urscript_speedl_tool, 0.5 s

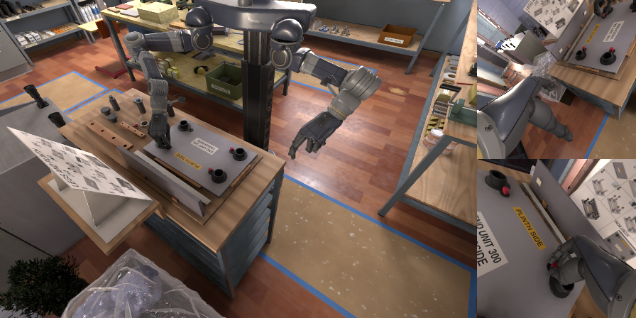R -337 695 719, 5 100 -4, -11 -3 -99, 4, tips 14 37 123, 24 54 125, 5 57 125, -10 43 56, -22 42 51. L 203 537 518, 0 100 0, 92 0 40, 96, tips 15 12 123, 23 -106 124, 6 -106 125, -10 -40 66, -22 -39 60. Base. Camera 1605, -3 75 67, 100 4 0

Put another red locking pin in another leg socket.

speedl(in_tool([0.000, 0.001, -0.012, 0.00, 0.00, 0.00]), a=5) # right
rq_move(225) # right
set_thumb([-0.005, -0.048, 0.017]) # right
set_index([0.006, 0.026, 0.008]) # right
set_middle([0.000, 0.028, 0.010]) # right
set_ring([0.000, 0.000, 0.000]) # right
set_little([0.000, 0.000, 0.000]) # right
speedl(in_tool([0.000, 0.000, 0.000, 0.00, 0.00, 0.00]), a=5) # left
rq_move(0) # left
set_thumb([0.000, 0.000, 0.000]) # left
set_index([0.000, 0.000, 0.000]) # left
set_middle([0.000, 0.000, 0.000]) # left
set_ring([0.000, 0.000, 0.000]) # left
set_little([0.000, 0.000, 0.000]) # left
set_base([0.000, 0.000, 0.000])
